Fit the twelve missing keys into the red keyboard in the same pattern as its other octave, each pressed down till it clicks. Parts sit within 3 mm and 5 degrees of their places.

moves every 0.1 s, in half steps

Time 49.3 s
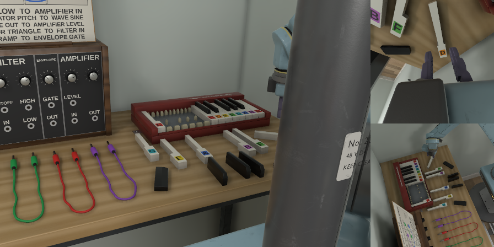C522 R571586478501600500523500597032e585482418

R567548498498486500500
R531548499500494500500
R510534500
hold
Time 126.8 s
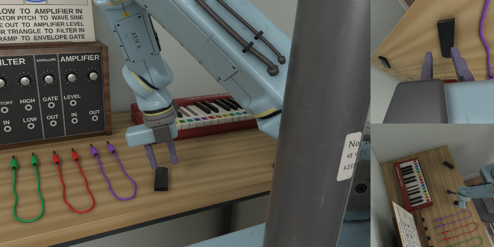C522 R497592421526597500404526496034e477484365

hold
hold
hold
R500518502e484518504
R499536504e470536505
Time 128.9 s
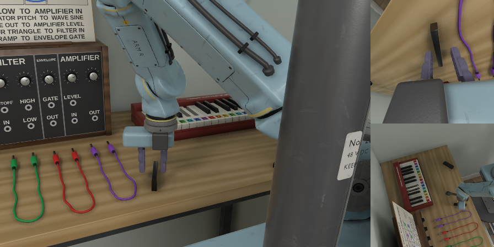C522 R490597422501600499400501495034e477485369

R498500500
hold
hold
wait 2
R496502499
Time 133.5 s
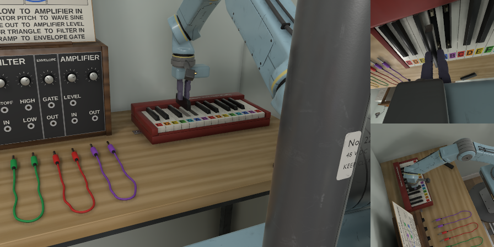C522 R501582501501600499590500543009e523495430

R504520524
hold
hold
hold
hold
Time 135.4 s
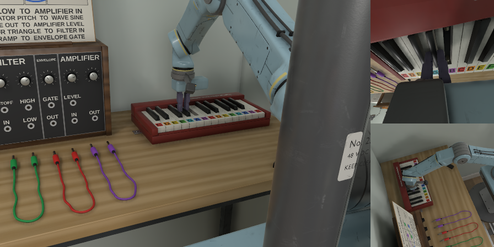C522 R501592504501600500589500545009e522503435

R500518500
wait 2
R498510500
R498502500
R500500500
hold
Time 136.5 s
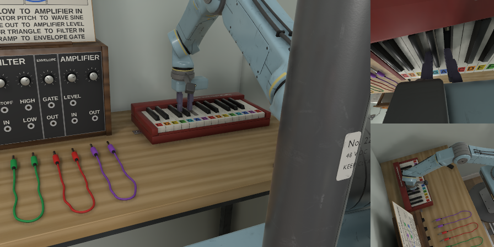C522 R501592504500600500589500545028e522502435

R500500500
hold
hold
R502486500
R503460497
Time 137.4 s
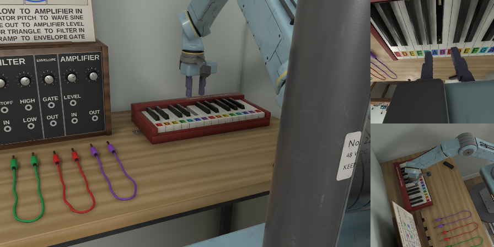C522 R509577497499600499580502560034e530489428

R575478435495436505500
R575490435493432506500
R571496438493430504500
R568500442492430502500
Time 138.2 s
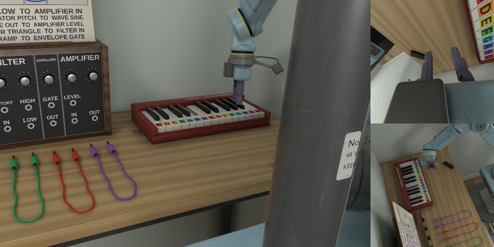C522 R540574470502599485488515598034e556473416

R570502442491428498500
R573504443493430496500
R576510440493430496500
R576520439492434494500
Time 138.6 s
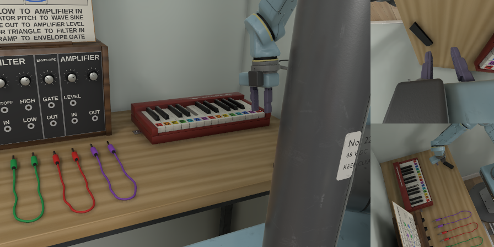C522 R555575457512598483440521577034e563468409

R573538443494440493500
R564560452497446495500
R547568464497460497500
R526564479497480497500
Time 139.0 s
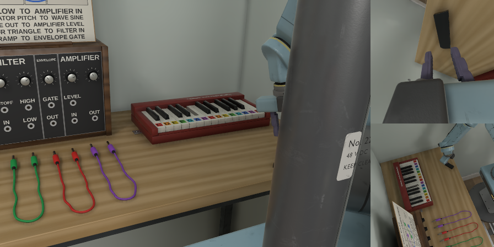C522 R569587447522597487416526547034e567469409

R509544494500494498500
hold
R500504500
hold
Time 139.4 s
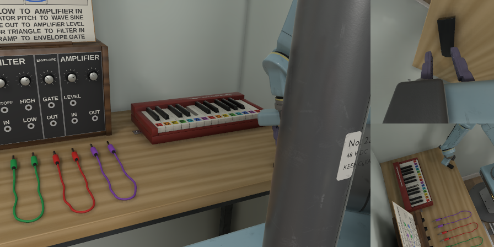C522 R570593446523596487415526545034e567472413

R500500500
hold
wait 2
R500518502
R500536502
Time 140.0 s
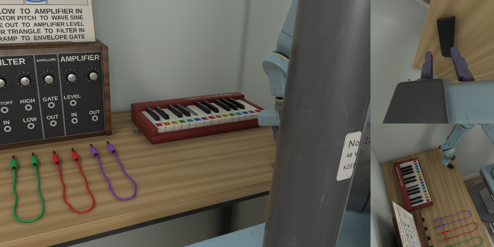C522 R570594446523596487415526545034e567473414

R500534502
R498522500
R497512503
R495510503
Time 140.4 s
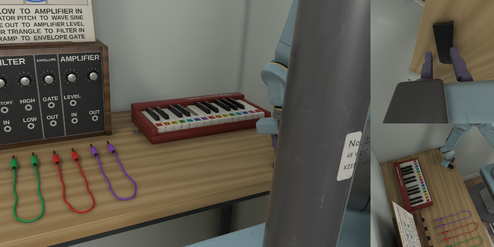C522 R570598446523597487415526545032e567476418

R493510504
R493510504
R495510503
R496512501
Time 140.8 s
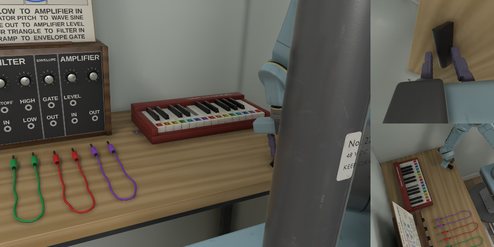C522 R568599447522597488414525545035e566476418

R498510500
R496504501500502500500
R495502503507500511500
R495500503512500524500
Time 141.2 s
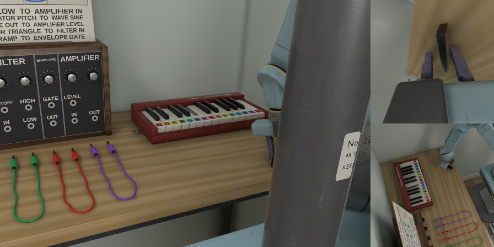C522 R567601448519597489414522546034e567477419

R489488507515500529500
R482478511517500529500
R485482508511500520500
hold
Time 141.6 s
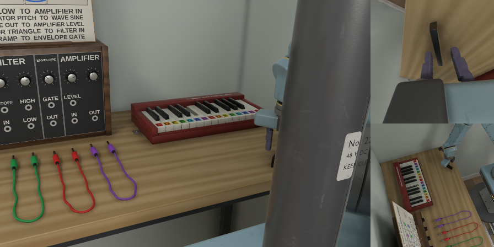C522 R564597449501600499412501547034e578475413

hold
hold
hold
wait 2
R496502501
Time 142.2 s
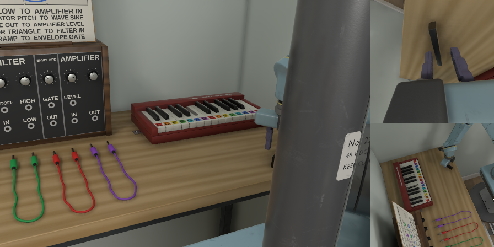C522 R564597449500600499412500547034e578475412

R492504502
R494504501
hold
hold
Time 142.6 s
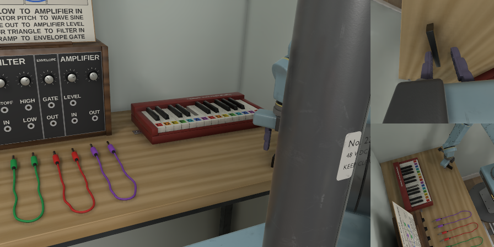C522 R563598449500600499412500547034e578475413

R500500500500500500466
hold
hold
hold
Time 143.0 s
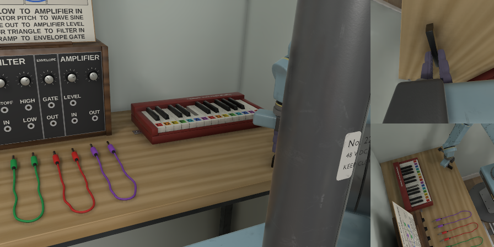C522 R563598449500600499412500547010e578475413

hold
hold
R498496500
R495474503
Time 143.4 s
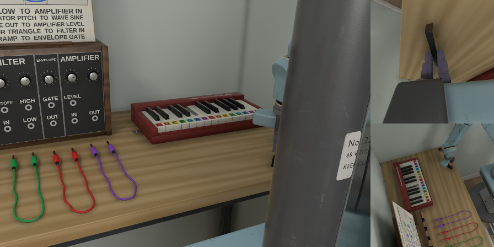C522 R563597449500600499412500547009e577475413

R488450511500504500500
R470438530500524500500
R452442549500548500500
R440458558500564500500
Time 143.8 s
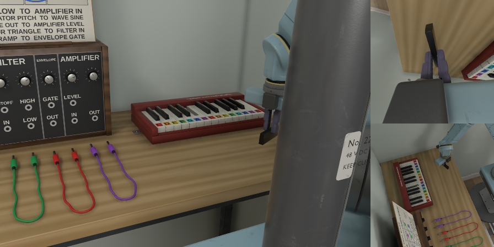C522 R556585457500600499426500567009e574470409

R436474561500572500500
R438488560500574500500
R442494557500574500500
R445496554500576500500
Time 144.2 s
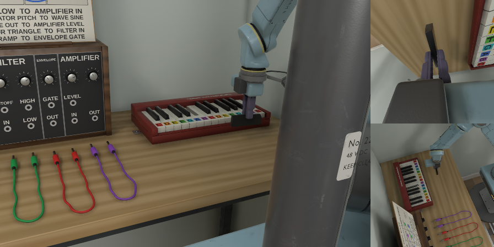C522 R543582470500600499473501596009e562473415

R447500552500576500500
R445500554502576500500
R447500554502576500500
R447500552500576500500
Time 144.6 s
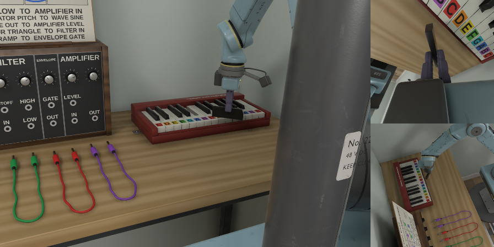C522 R531582482500600500530500595009e550477421

R443500555500576500500
R440500558500574500500
R437502563500574500500
R433504565500570500500
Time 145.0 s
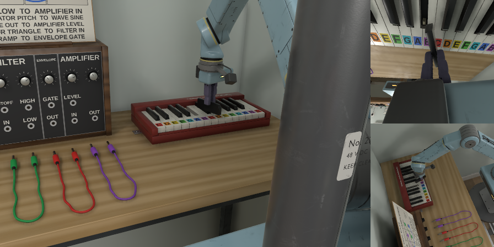C522 R518582495501600499576500565009e537486427

R433506565500558500500
R442508557500538500500
R456510541500518500500
R478506522
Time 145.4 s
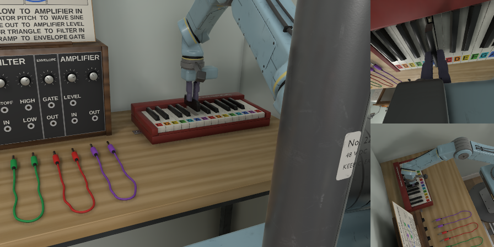C522 R507584505501600499589499545009e527498434

hold
hold
R500500500
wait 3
R500506502500500502500
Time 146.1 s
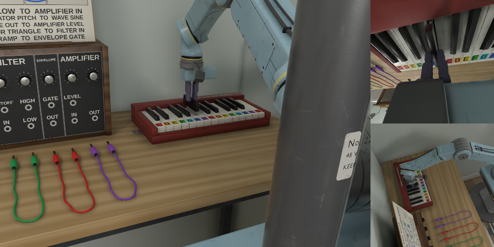C522 R507584506501600500589499545009e527499434

R499510506
R499514506
R499516502
R500516500
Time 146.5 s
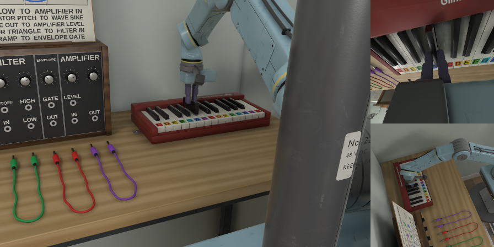C522 R506587507500600500589500545009e527501436

R500516500
R500518500
R500518500
R500520502500500500500
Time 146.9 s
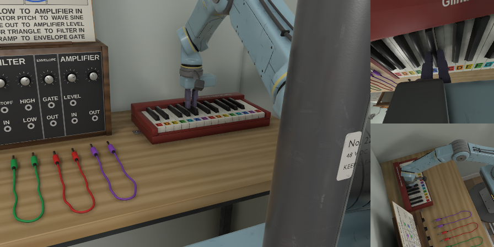C522 R507591506500600500590500545009e526503437

R500518502
R500516500
R500518502
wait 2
R500510502
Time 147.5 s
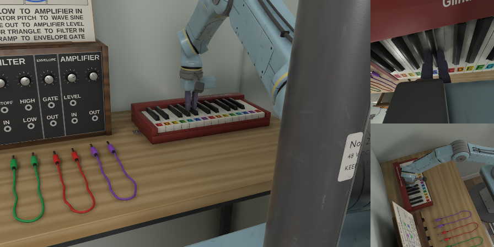C522 R507592506500600500590500544009e526503437

R500502502
hold
R500500502
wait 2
R500500502500500500518
hold
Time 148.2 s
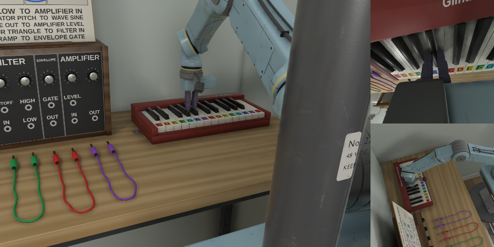C522 R507592506500600499590500544010e526503437

hold
hold
hold
hold
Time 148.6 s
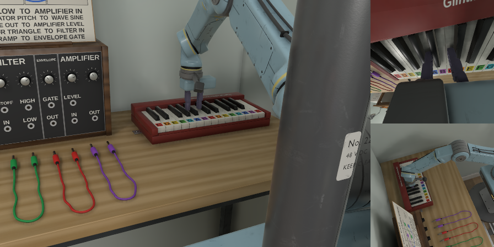C522 R506592506500600499590500544028e526503437

R500484502
R500456502
R504422493
R511400477
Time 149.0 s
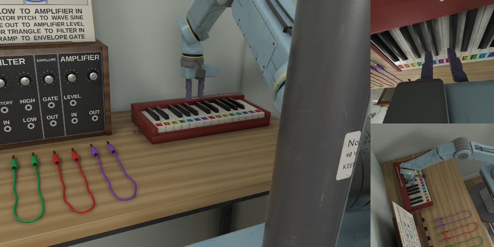C522 R507580506500600500590500544028e527499434

R523402451
R537422425
R540450416
R533474430
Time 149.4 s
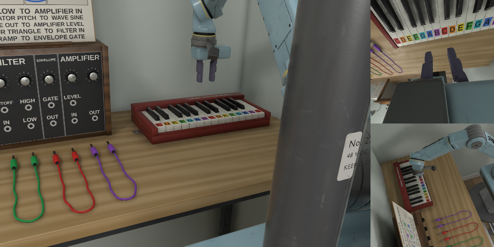C522 R514566492500600500590500544028e532480421

R520488454
R509496479
hold
hold
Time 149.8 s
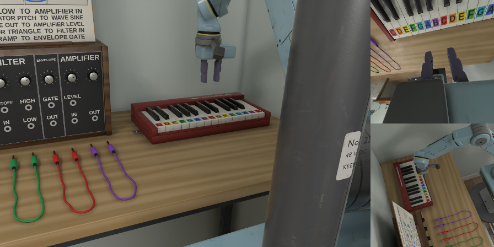C522 R516564486500600500590500544028e534475416

R500500500
hold
hold
hold
